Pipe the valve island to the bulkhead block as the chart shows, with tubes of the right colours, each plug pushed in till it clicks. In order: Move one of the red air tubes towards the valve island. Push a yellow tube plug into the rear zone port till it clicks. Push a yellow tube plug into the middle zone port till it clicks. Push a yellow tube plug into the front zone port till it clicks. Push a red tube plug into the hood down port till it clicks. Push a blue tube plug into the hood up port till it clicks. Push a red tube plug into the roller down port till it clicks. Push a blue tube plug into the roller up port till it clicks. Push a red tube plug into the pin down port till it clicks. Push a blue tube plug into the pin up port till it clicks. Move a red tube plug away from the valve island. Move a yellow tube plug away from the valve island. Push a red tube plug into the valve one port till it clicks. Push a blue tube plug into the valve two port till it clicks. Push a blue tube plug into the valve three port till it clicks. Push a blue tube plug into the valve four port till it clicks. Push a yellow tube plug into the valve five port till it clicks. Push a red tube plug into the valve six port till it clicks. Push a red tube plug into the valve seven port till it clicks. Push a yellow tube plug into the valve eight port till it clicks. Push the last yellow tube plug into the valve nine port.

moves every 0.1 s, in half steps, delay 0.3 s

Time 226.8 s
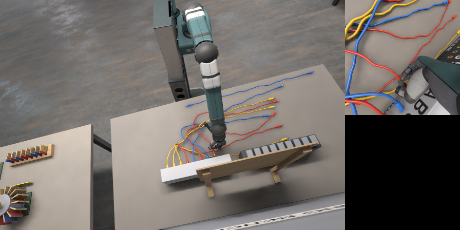C562 R506785326446576463575563520000t518536608i519551608m507546562e506662396

R501498493510500501500
R501498493510500501500
R502500495
R500500496503500501500
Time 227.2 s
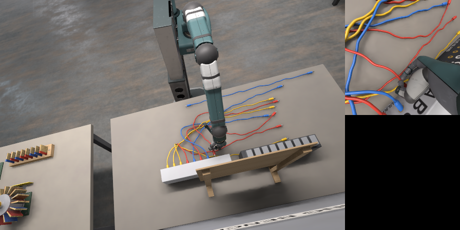C562 R506785325446577465574563524000t518536608i519551608m507546562e506664396

R500500496503500501500
R501500493
R502500492
R502498492
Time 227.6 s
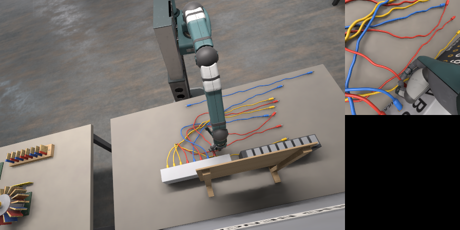C562 R506785324446578469574562527000t518536608i519551608m507546562e506668395

R502498492
R502500492
Rt501511493i502490493m500499501
Rt501513492i503489492
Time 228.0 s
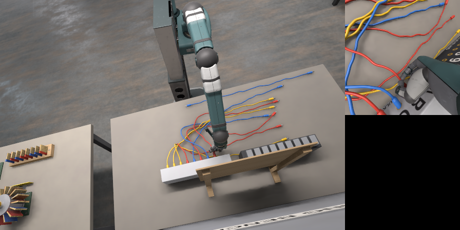C562 R507785323446578469574562527000t518536608i519551608m507546562e506670395

Rt501515491i503487491
Rt501517490i503486490
R500498496t502520487i504483487
R501498493t502521486i504482486
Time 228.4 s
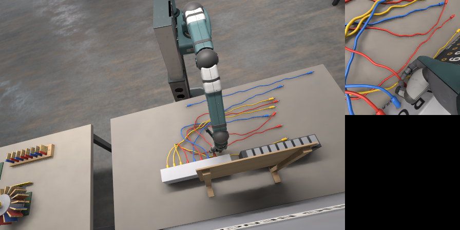C562 R507785322446578469574562527000t518536607i519551608m507545563e506671395

R500498488
R503498485
R504498482
R503498480
R504496477
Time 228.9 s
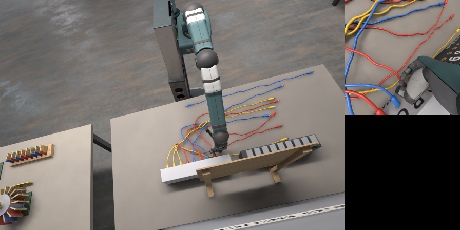C562 R507785321446578469574562527000t518536607i519551608m507545563e506672395

R504496475
R505498479
R505494479
hold
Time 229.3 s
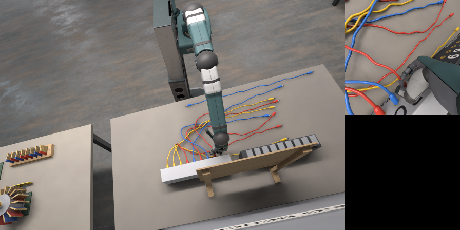C562 R507785319446578470574562527000t518536607i519551608m507545563e506675395

R503496489
R501496497
R498498505
R498498513
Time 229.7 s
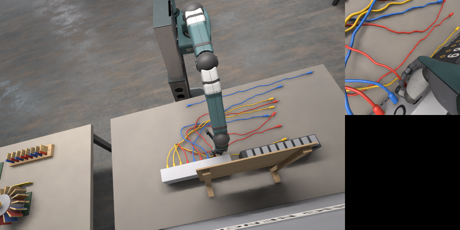C562 R507785319446578470574562527000t518536607i520551607m507545563e506677395

R499500510
hold
hold
hold
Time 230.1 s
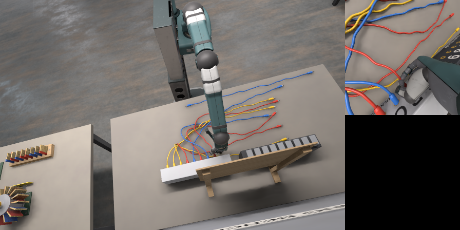C562 R507785320446578469574562527000t518536607i519551608m507545563e506672395

Rt502519488i503484488m500500501
Rt501510493i501494494m500499505
Rt500500498i499506499m499501507
Rt499496500i498511500m499499510
Rt499495500i496511501
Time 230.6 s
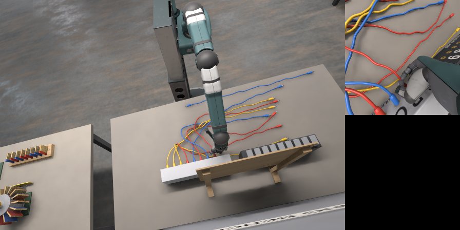C562 R507785320446578469574562527000t518536607i519551608m507545563e506673395

Rm500499504
Ri499502500
Rt500500499
R502492504t500501500i500499500
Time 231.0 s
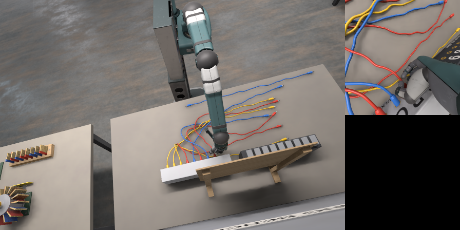C562 R507785321446578469574562527004t518533607i519560608m506543573e506672395

R509482509
R512470518497502499500
R509460534495508498500
R500456546491518496500
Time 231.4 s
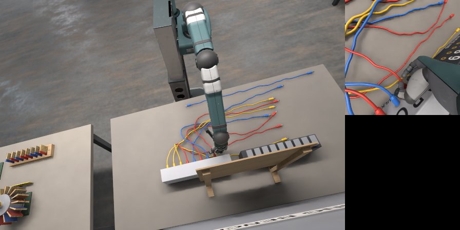C562 R507785321446578469574562527006t518532606i518562608m506543574e506671395

R489460554488528495500
R477472558487534493500
R473484558486534492500
R470492558486534492500
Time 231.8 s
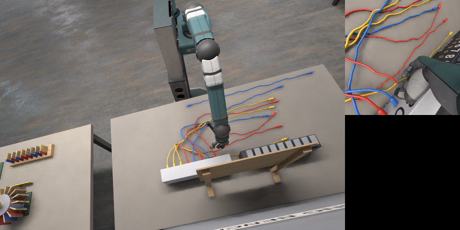C562 R509777327445578469576562520005t518532606i518562608m506543574e507657397

R470496558488534491500
R469500560488534491500
R467504561488534491500
R467506561487534489500
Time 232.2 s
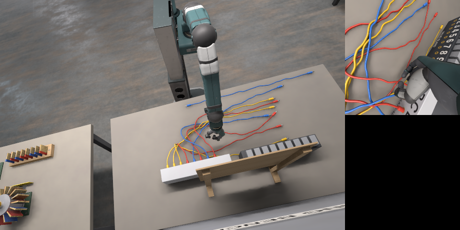C562 R503773340442578475581558493005t518532606i518562608m506543574e504642402

R467506561487534489500
R466506559487534489500
R468506558487532489500
R468506558487532489500
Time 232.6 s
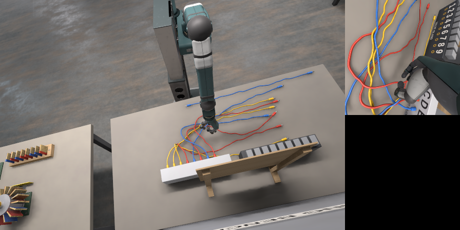C562 R497774354443580482580550467005t518532606i518562608m506543574e500635405

R468508558487534489500
R466508559487534489500
R466508559487532489500
R468510558487532489500
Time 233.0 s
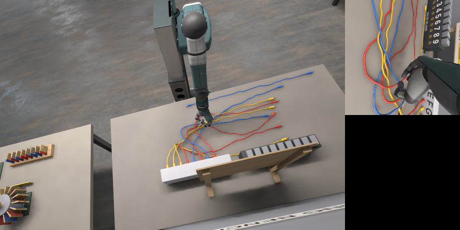C562 R490775367446584488573539443005t518532606i518562608m506543574e495633406

R468510558486532487500
R467510557486534487500
R467510557486534487500
R469510556487532489500
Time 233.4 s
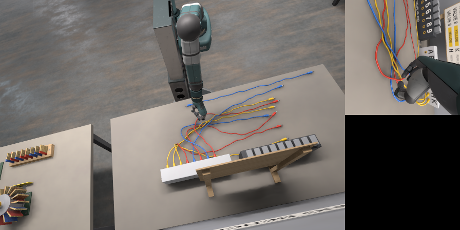C562 R484777379452587492559526424005t518532606i518562608m506543574e490634405

R469510556487532489500
R472508549487530489500
R476506540489524492500
R482506530493518495500
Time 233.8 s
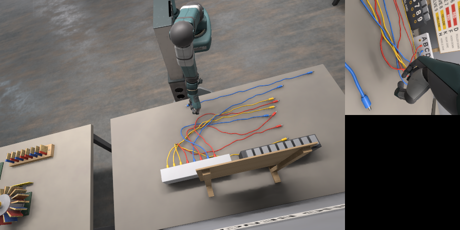C562 R478779392459591494540512409005t518532606i518562608m506543574e483639403

R488504520495512496500
R492502511496508497500
hold
hold
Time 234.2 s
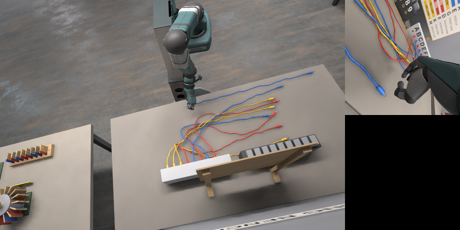C562 R474781400464593494523502403005t518532606i518562608m506543574e476646402

hold
B504500496
B515500485
B526499476
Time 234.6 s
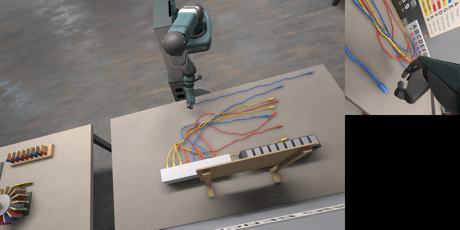C562 R473781402465594494519501402005t518532606i518562608m506543574e474648402

B528499475
R503500501 B518500486
hold
hold
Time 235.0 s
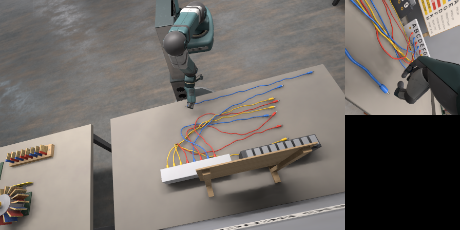C562 R475781402465594495515501401005t518532606i518562608m506543574e477648402

hold
hold
hold
hold
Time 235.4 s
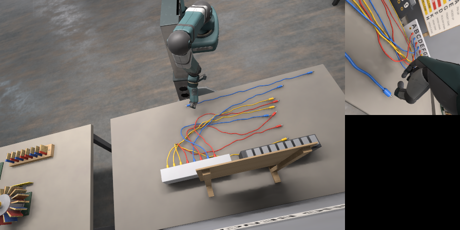C562 R478781403465594496513501401005t518532606i518562608m506543574e479648402

hold
hold
R500516512499500503500
R497534524
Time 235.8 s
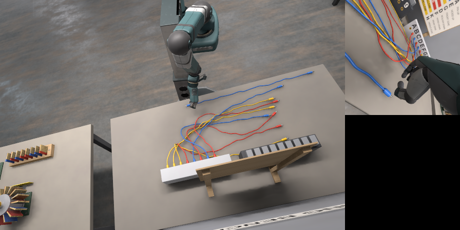C562 R478781403465593496513501401005t518532606i518562608m506543574e479648402

R497544529500500504500
R498546526
R500542516499500503500
R498534505
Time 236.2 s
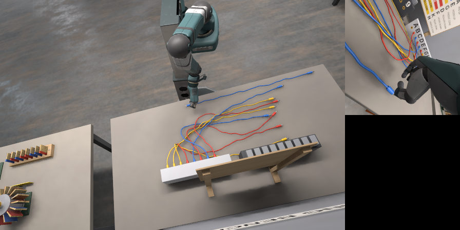C562 R478784405464593496513501401005t518532606i518562608m506543574e478653401

R499526503
R500520500
R502514499
R502510499
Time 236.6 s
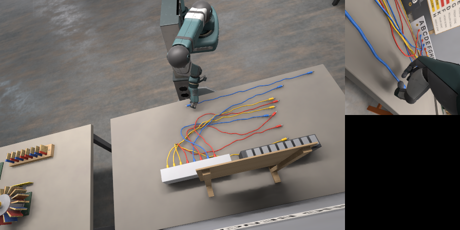C562 R477793409462592496513500401005t518532606i518562608m506543574e476665399

hold
R501506502t500504500i500496501
hold
hold
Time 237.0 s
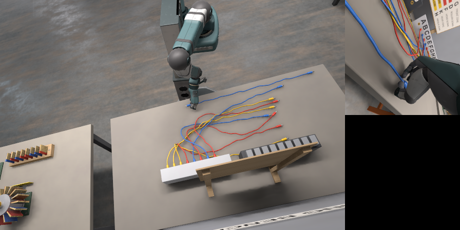C562 R477796408462592495513500401005t517532606i518561607m506543574e476668399

R499506503i500496501
Rt500502500i500496501
Ri500496501
Rt500497500i500496501
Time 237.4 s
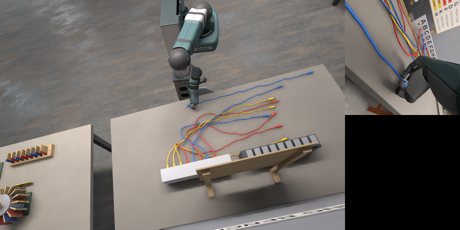C562 R477796408462592495513500401000t517536606i518559607m506543574e476668399

Ri500496501
hold
Ri500496500
Ri500496500
hold
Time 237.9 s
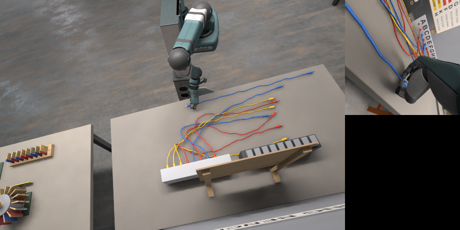C562 R477796408462592495513500401000t517535606i519555607m506543574e476668399

Rt501503499i500499500
Rt501507498i501496498m500500497
Rt501509496i501493496
Rm500500497
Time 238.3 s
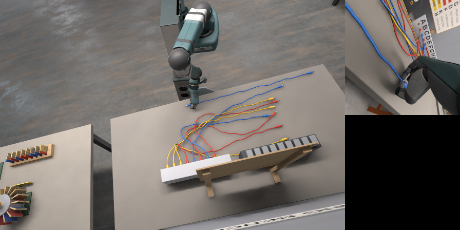C562 R477796408462592495513500401000t517534606i519553607m506543574e476668399

Rm500500497
Rt501507497m500500497
Rm500500497
Rt501509496i502491496m500500497
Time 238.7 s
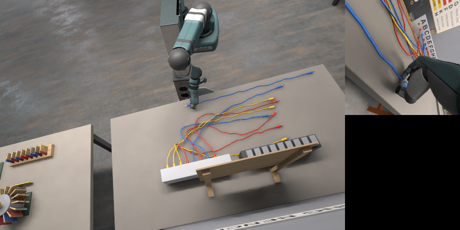C562 R477796408462592495513500401000t518537605i519553606m506543571e476668399

Rt501512494i502489494m500500497
R500504504t502512493i503488494m500500497
R499498503t502513493m500500497
R501490502501498502500m500501498
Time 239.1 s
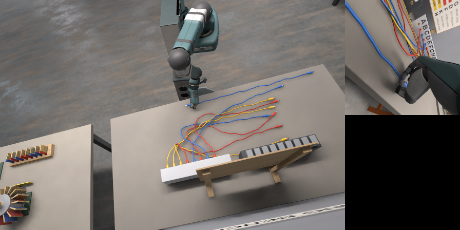C562 R477796408462592495513500401000t518537605i519553606m506543567e476668399

R501478497502496504500i503488493m500501498
R503468494504492503500t501510494i502491495
R506456485507486505500t501506497i501494498m500501499
R510450476509480509500
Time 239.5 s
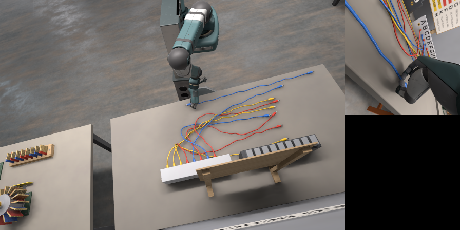C562 R477795408462592495514501401000t518537606i519553607m506544564e476668399

R515448469510474510500
R517452465511472512500
R520460462513470511500
R524468460513468511500i501494497
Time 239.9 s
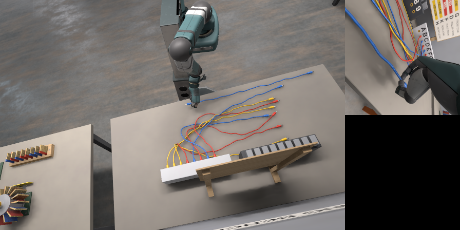C562 R479785405457590495525507403000t518536607i519552608m506545562e479655400

R524476457511468512500t501508496i502493496
R525482454511468512500i501494497
R527486453511468512500
R530488451511466512500
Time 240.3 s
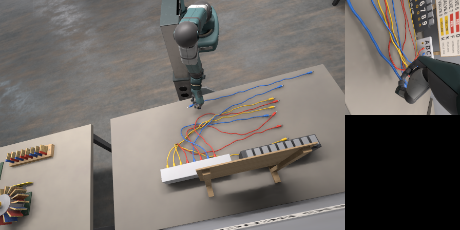C562 R483777396451587493545518413000t518536607i519552608m506545562e488639403

R530492451511466512500
R531494449511468512500i502493496
R533496448510468510500i501494497
R533498448508468511500i501493496
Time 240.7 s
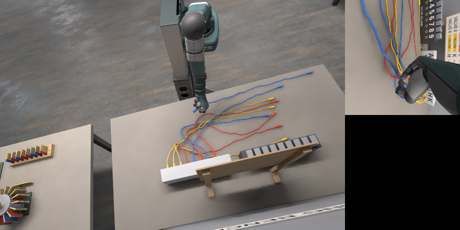C562 R488774386445582487563530428000t518536607i519552608m506545562e495632406

R535500447508466511500
R535502447509466513500
R534502445509466513500t501509495
R534504445508468511500t501511494i501491494
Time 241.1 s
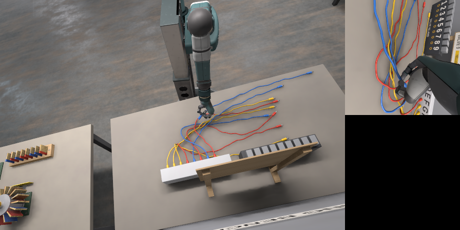C562 R494773374442579479575541448000t518536607i520552608m506545562e501630406

R535504447510468510500t501512494i501490494
R535506447510466510500t501513493i502488493
R533508448508468511500t501514492i502487492
R532510450508468511500t502515491i503487491
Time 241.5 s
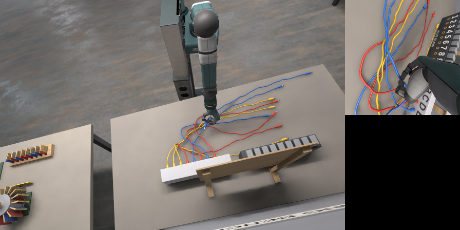C562 R501774362441575470581551471000t518536607i520552608m506545562e507632405

R530516454508466511500i503487491
R528522455508466511500
R525530454510466510500
R523534451509470509500
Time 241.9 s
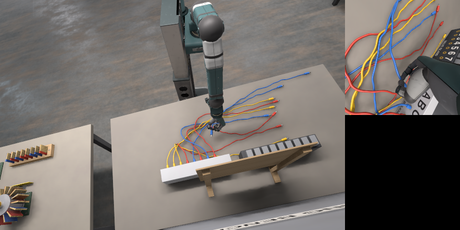C562 R508776351444573461580560495000t518537607i519552608m506545562e511637403

R519530446506480506500
R516522446
R513514449
R511506458
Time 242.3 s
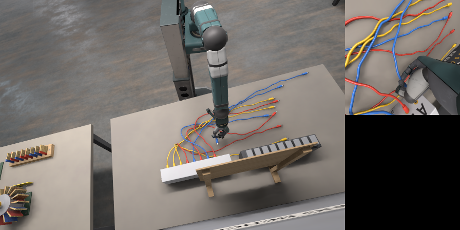C562 R513782340448572453574565517000t518537607i519552608m506545562e514646399

R506502469498498501500t501512494i502490494
R505502479t500507496i501493497
R503500489
R501500497
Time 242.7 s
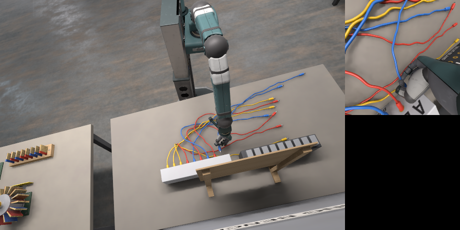C562 R515785330449572453574565519000t518537607i519552608m506545562e515655397

Rt501508496
hold
hold
R500500500500500500500
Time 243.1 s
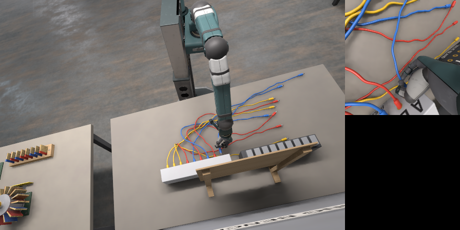C562 R515785328449571452573565519000t518536607i519552608m506545562e515657396

hold
R503500496498500501500
R502500492496498500500
R502500492
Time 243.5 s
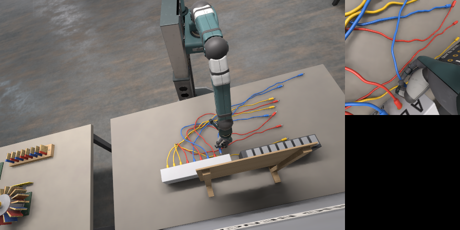C562 R515785328449571452573565519000t518536607i519552608m506545562e515657396

R502500492498498501500
R502500492498498501500
R502500492
R502498492
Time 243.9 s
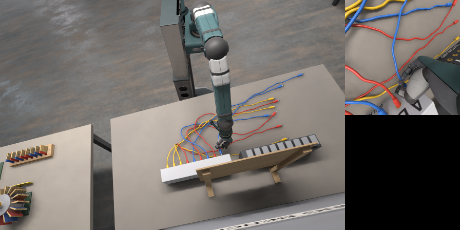C562 R516785326450570450573566519000t518536607i519552608m506545562e516657396

R502498492
R502500492
R502500492
hold
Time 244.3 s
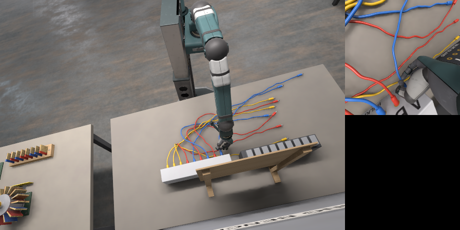C562 R516785324450570449573566519000t518536607i519552608m506545562e516658396

Rt501510495i502492495
Rt501511494i502491494
Rt501513493i502489493
R500500496t502517490i503486491
R501500493t503521487i504483487
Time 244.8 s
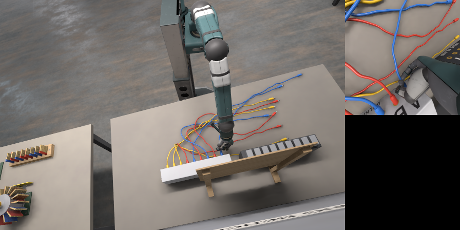C562 R517785323450570449573566519000t518536607i519552608m506545562e516659396

R500498488
R503498485t503521486i504482487
R504498482500500500500
R503498480
R504496477
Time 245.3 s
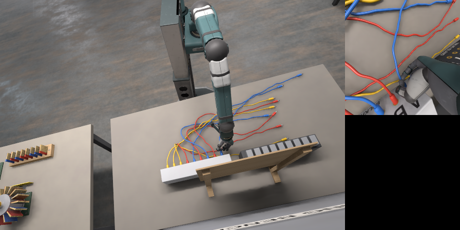C562 R517785323450570449573566519000t518537607i519552608m506545562e516660396

R504496475
R504496475
hold
Rt502520487
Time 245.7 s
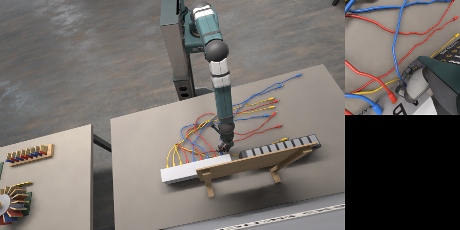C562 R517785321450570449573566519000t518537606i519552607m506545562e516661395

R500496488
R499498498
R498500505
R497500511
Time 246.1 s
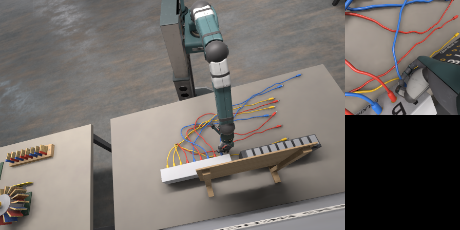C562 R517785320450570450573566519000t518537606i519552607m506545562e516662395

R499500510
Rt503519488i504484488
R498500505t503520487i504483487
Rt502521486i504482486
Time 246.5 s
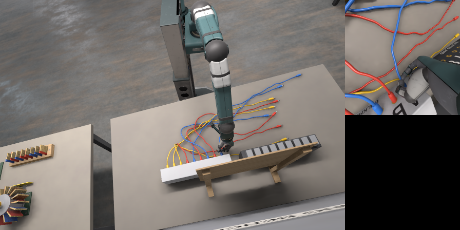C562 R517785322450570449573566519000t518537607i519552608m506545562e516660396

Ri504482487
Rt502514491i503489492m500499503
Rt500503496i500501497m500499504
Rt500496500i499509500m500499507
Rt500494500i499510500
Rt500494500i499509500
